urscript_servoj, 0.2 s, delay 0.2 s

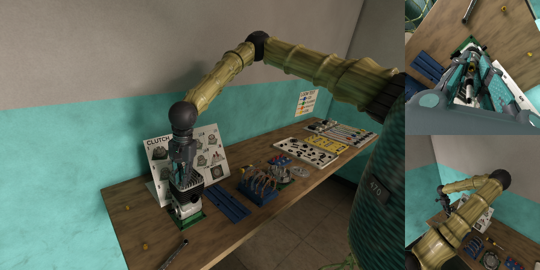R joints 111 44 54 119 93 65 167, 639 -172 224, 1 0 -100, 99 -15 1, 18. Torso joints 811. Base. Camera 453 347 642, 21 -89 -41, -97 -24 4
servoj([1.9363, 0.7736, 0.9435, 2.0704, 1.6267, 1.1287, 2.9214])
rq_move(215)
set_torso([0.811])
set_base([0.000, 0.000, 0.0000])

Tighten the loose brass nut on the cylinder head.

servoj([1.9392, 0.7770, 0.9445, 2.0730, 1.6278, 1.1292, 2.7374])
set_base([0.000, 0.000, -0.0002])
